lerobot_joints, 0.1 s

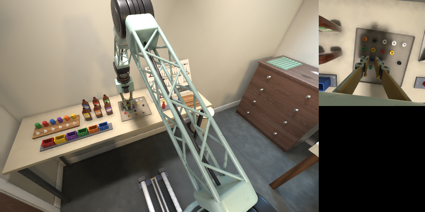R joints -5 57 82 0 41 8, 937 83 44, 0 0 -100, -4 -100 0, 23. Torso joints 146. Camera 57 178 803, 69 -28 -67, -38 -92 0
{"j1.pos": -5.2, "j2.pos": 57.2, "j3.pos": 82.1, "j4.pos": 0.2, "j5.pos": 40.8, "j6.pos": 7.6, "grip.pos": 13, "t1.pos": 146.3}

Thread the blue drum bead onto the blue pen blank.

{"j1.pos": -5.2, "j2.pos": 57.8, "j3.pos": 82.2, "j4.pos": 0.2, "j5.pos": 39.8, "j6.pos": 7.5, "grip.pos": 13, "t1.pos": 146.3}
